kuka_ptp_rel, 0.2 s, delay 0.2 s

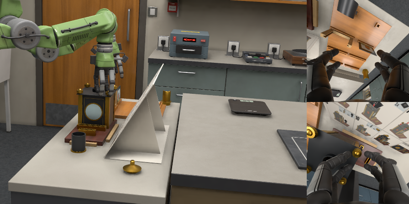R joints -40 4 78 22 133 129 -123, 459 117 172, 0 0 -100, 44 -90 0, 31, tips 19 -24 147, 18 23 147, -18 24 147, -18 -23 147. L joints 39 -9 56 75 60 -143 -48, 439 468 172, 18 8 -98, -38 92 0, 93, tips 18 54 147, 18 -54 146, -18 -54 147, -18 54 147. Torso joints 779. Base. Camera 768 -1437 543, -7 97 -25, 99 9 6

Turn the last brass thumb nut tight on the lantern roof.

R: PTP_REL {A1 0.32, A2 0.34, A3 0.59, A4 -1.61, A5 0.63, A6 -0.95, A7 -8.62}
R: GRIP(31.5)
L: GRIP(93.0)
